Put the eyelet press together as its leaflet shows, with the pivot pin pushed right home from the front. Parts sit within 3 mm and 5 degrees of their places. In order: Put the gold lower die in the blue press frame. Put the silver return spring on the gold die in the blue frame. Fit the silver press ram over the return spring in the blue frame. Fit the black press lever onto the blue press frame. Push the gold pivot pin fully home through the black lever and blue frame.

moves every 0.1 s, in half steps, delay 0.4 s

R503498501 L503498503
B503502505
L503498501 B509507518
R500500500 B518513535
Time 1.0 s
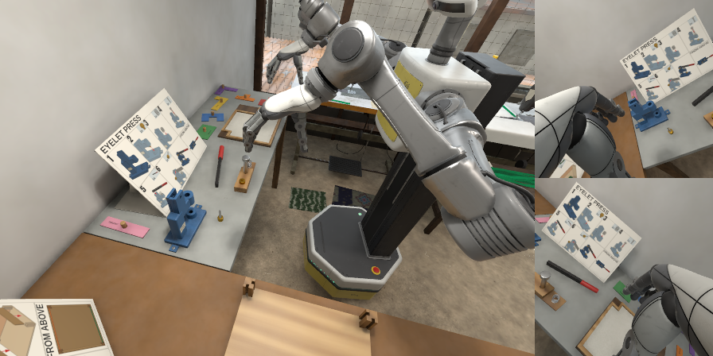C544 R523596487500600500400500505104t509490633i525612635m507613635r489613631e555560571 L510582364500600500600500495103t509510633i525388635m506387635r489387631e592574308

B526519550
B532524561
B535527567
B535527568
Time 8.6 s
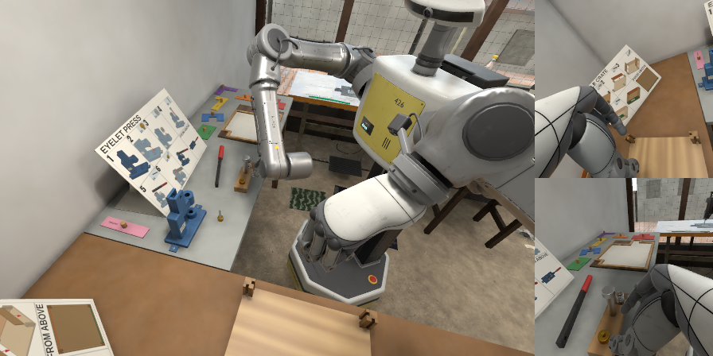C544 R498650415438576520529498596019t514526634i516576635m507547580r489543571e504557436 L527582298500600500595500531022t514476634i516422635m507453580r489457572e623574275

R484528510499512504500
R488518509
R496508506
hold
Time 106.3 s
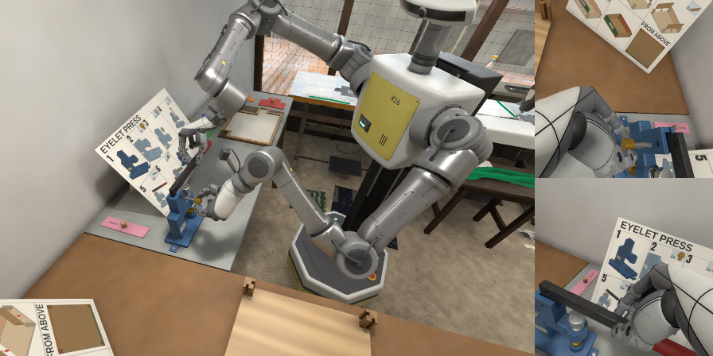C544 R450629399496595469402503521007t517540634i525563635m506562635r489546561e498540484 L460636364432554550518446582006t516465634i517435635m507451567r489453560e566645333

R503516501t492524490 Lt505487497
R504514501t492524490 Lt505487496
R504508499t492524490 Lt505487496
R504502499t492524490 L503496501t505487496
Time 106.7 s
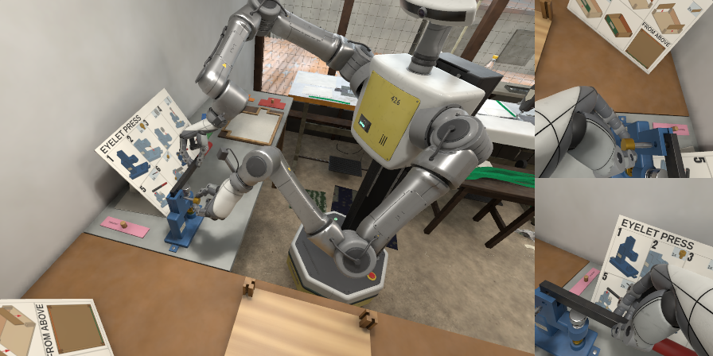C544 R450630399496595469402503521007t517540634i525563635m507562635r489546561e497541484 L459636364431553549517446582006t516465634i517435635m507451567r489453560e566645334

R502498499t492524490 Lt505488496
R502496499t492524490 Lt505488496
Rt492524490 Lt505488496
Rt492524490 Lt505487497
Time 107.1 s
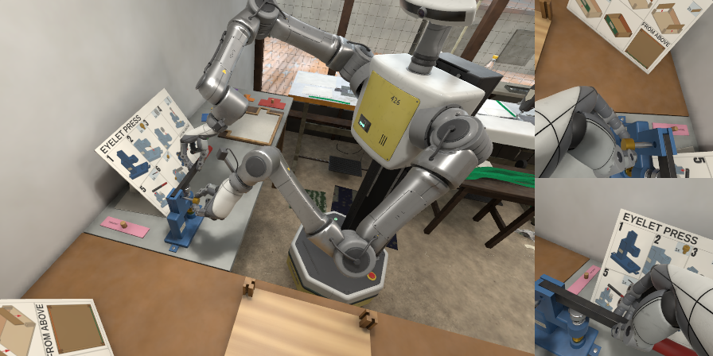C544 R450634398496595469402503521007t517540634i525563635m507562635r489547561e497543483 L458636364431553549517446582006t516465634i517435635m507451567r489453560e566645334

Rt492524490 Lt505487497
Rt492524490 L500498500t506487497
Rt492524490 L496498501t506487496
Rt492524490 L494496502t506487496
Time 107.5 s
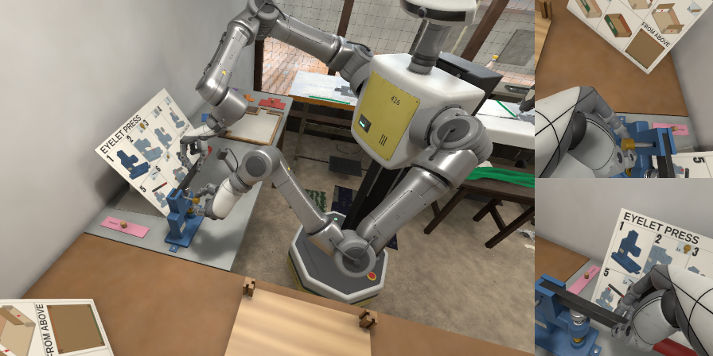C544 R450634398496595469402503521007t517540634i525563635m507562635r489547561e497544482 L458636364431553549517446582006t516465634i517435635m507451567r489453560e565645335

Rt492524490 L492496503t506487496
Rt492524490 L492496503t506488496
Rt492524490 L492498503t506488496
Rt492524490 L492498503t506488496
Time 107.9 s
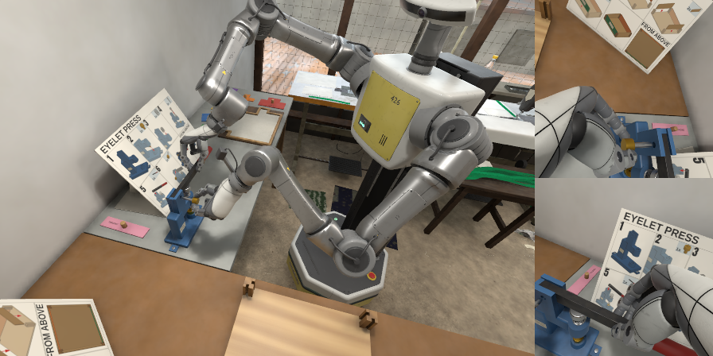C544 R450634398496595469402503521007t517540634i525563635m507562635r489547561e497544482 L458636364431553549517446582006t516465634i517435635m507451567r489453560e565645335

Rt492524490 L492496503t506488497
Rt492524490 L492496503t506488497
Rt492524490 L492498503t506488497
Rt492524490 L492498503t506487497
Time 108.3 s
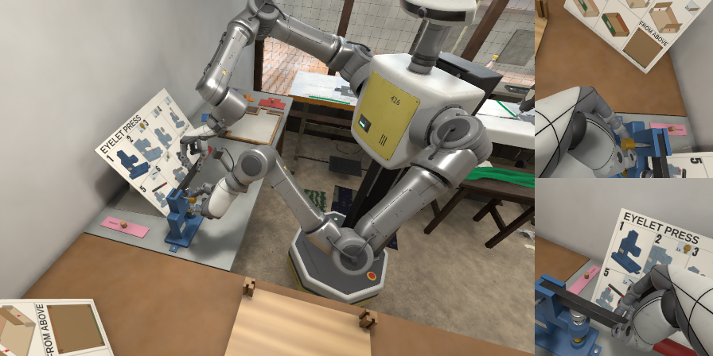C544 R450634398496595469402503521007t517540634i525563635m507562635r489546561e497544482 L456636365431553549517446582006t516465634i517435635m507451567r489453560e564644335

Rt492524490 L492496503t506487496
Rt492524490 L491496503t506487496
Rt492524490 L491498503t506487496
Rt492524490 L492498503t506488496e489490500
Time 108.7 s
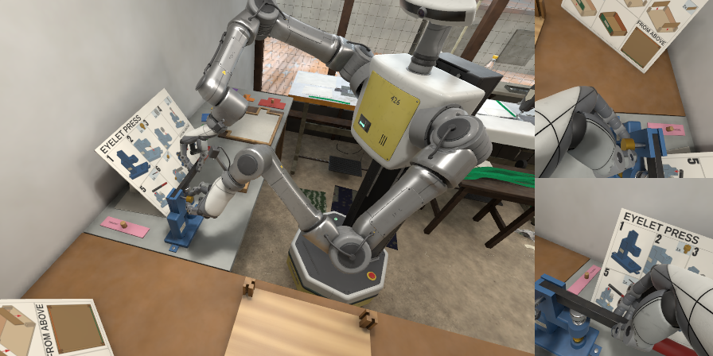C544 R450634398496595469402503521007t517540634i525563635m507562635r489546561e497544482 L453636365431553549517446582006t516465634i517435635m507451567r489453560e562643337

Rt492524490 L492496503t506487496e491488499
Rt492524490 L492496503t506488497
Rt492524490 L492498503t506487497
Rt492524490 L492498503t506485495i502516494m500500501
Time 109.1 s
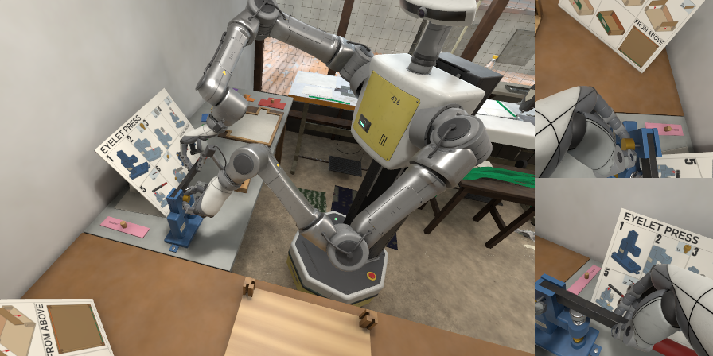C544 R450634398496595469402503521007t517540634i525563635m507562635r489547561e497544482 L451636366431553549517446582006t516465634i517435635m507451567r489453560e561642337

Rt492524490 Lt507485496i502513496
Rt492524490 L502498499500500500500t507482494i503516494
Rt492524490 L503498501t507479493i503520493
Rt492524490 Lt507479493
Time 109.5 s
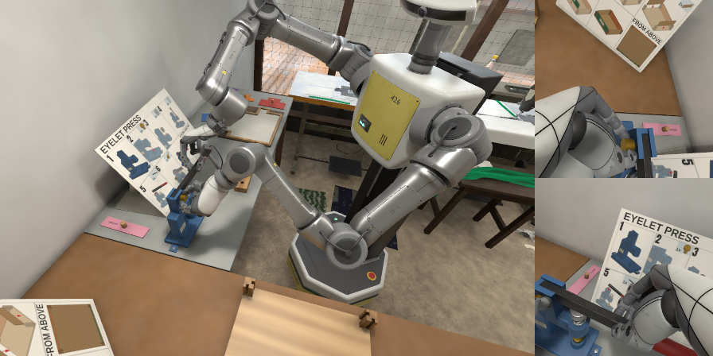C544 R450634398496595469402503521007t517540634i525563635m507562635r489546561e497544482 L449636366431553549516446582006t516466634i517435635m507451567r489453560e559641338

Rt492524490 Lt507479493
Rt492524490 Lt507479493
Rt492524490 Lt507479492
Rt492524490 Lt506480493i503519493
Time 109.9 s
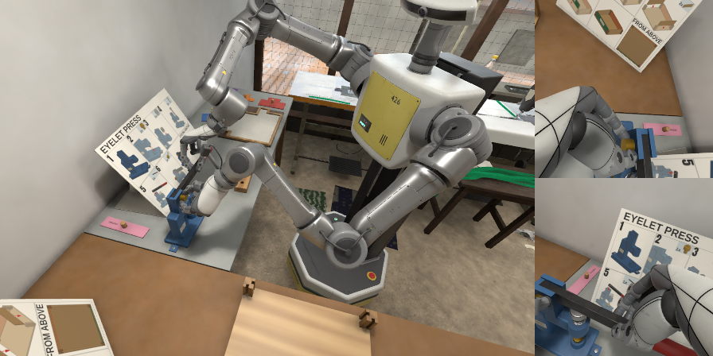C544 R450634398496595469402503521007t517540634i525563635m507562635r489547561e497544482 L449636366431553549516446583006t516465634i517435635m507451568r489453560e559641338

Rt492524490 L501498502t503491497i501509497
Rt492524490 Lt500501500i500501500
Rt492524490 Li500499500
Rt492524490
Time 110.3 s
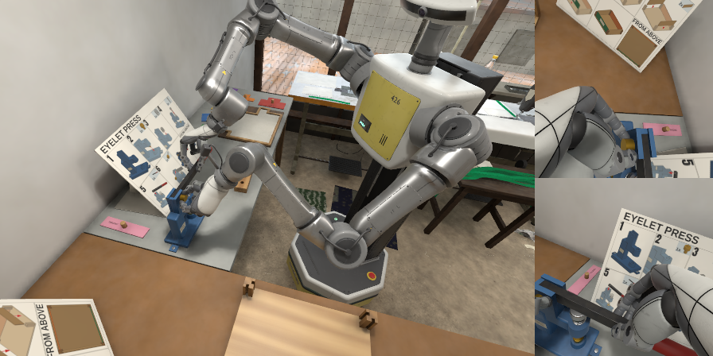C544 R450634398496595469402503521007t517540634i525563635m507562635r489546561e497544482 L449636366431553549516446583005t516465634i517435635m507451568r489453560e559641338

Rt492524490 Lt500499500i500499500
Rt492524490 Lt500501500i500498500
Rt492524490 Lt499505500i499493500m500501501r500501501
Rt492524490i499489496 Lt499506500i499491500m500501505r500502505
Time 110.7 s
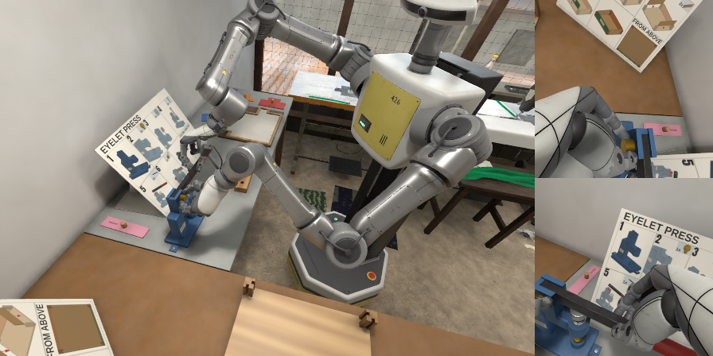C544 R450634398496595469402503521007t517540634i525563635m507562635r489546561e497544482 L449636366431553549516446583008t516467634i517434635m507451568r489453560e559641338

Rt492524490 Lt499504500i499491500m500502507r500503507
Rt492524490 Lt500501500i500494500m499501504r500503507
Rt492524490 L510496498t500499500m499500502r500501506
Rt492524490 L522496496m500500502
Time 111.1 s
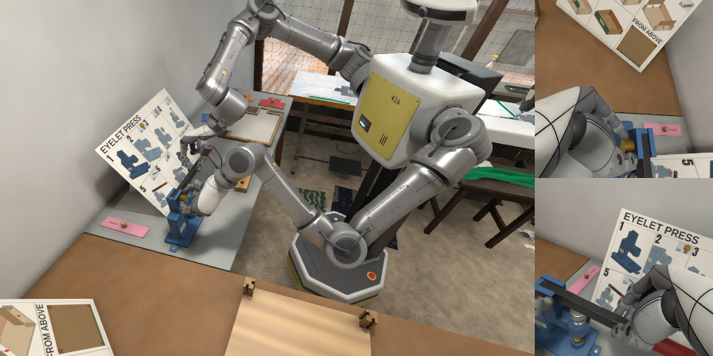C544 R450634398496595469402503521007t517540634i525563635m507562635r489546561e497544482 L449636366431553549516446582015t515472634i516429635m507452570r489454562e559641338

Rt492524490 L528498494i500502500
Rt492524490 L528500494i500504500m500500502r500500501
Rt492524490 L519498495m500500502
Rt492524490 Lm500500502
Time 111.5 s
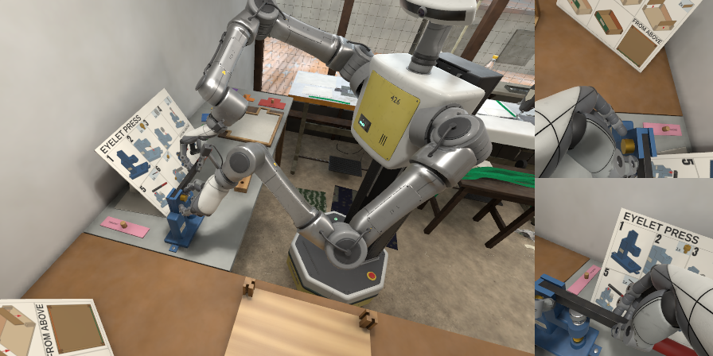C544 R450634398496595469402503521007t517540634i526562635m507562635r489547561e497544482 L451636366431553549516446583018t515472634i516423635m507453575r489456570e560642337

Rt492524490 Lm500500502
Rt492524490 Lm500500502
Rt492524490 Lm499500502
Rt493524490 Lt501496500i500503500
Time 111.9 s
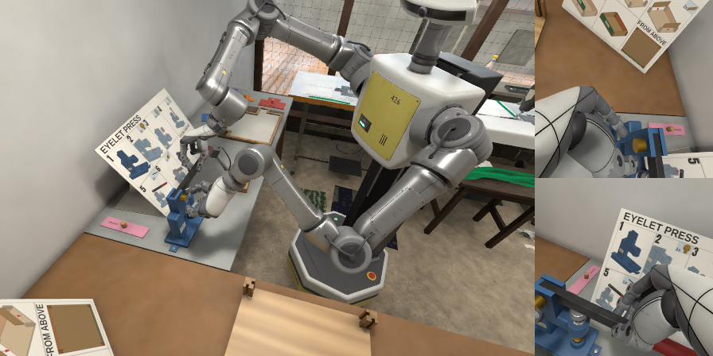C544 R450634398496595469402503521007t517540634i526562635m507562635r489546561e497543482 L454636365431553549516446582016t515472634i516426635m507453577r489456571e563643336

Rt493524490 Lt501495500i500504500
Rt493524490 Li500505500
Rt493524490 Lt501496500i500505500
Rt493524490 Lt500496500i500505500
Rt493524490 Li500505500
Rt493524490 Lt501496500i501505500
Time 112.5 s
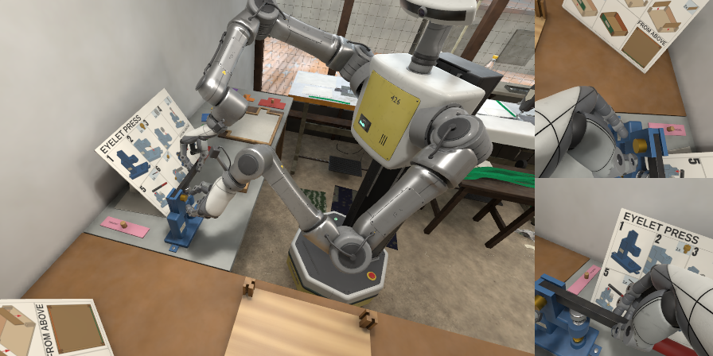C544 R450634398496595469402503521007t517540634i526562635m507562635r489547561e497544482 L454636365431553549516446582012t515469634i516428635m506454579r489456571e563643336

Rt493524490 Lt501496500i501505500
Rt493524490 Li500504500
Rt493524490 Lt500498499i500504499
Rt493524490 Lt500491498i501509497m500500498r500500498
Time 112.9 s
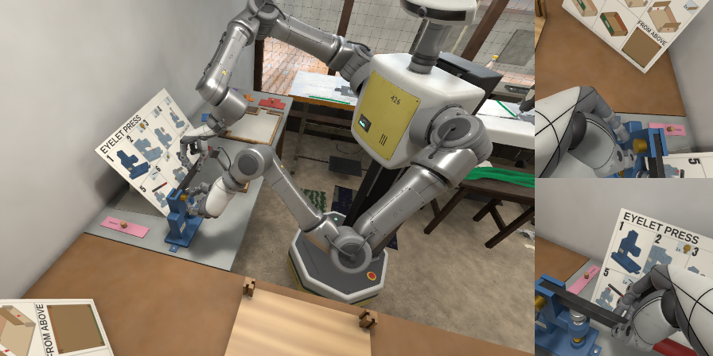C544 R450634398496595469402503521007t517540634i526562635m507562635r489547561e497543482 L454636365431553549516446582004t516464634i517434636m506453580r489456571e563643336

Rt493524490 Lt500501500i500501500m500500501r500500501
Rt493524490 Lt500496499i501504499m501500500r500500499
Rt493524490 Lt500498499i501503499m501500496r500500497
Rt493524490 Lt500501500i500499500m500500501r500500501
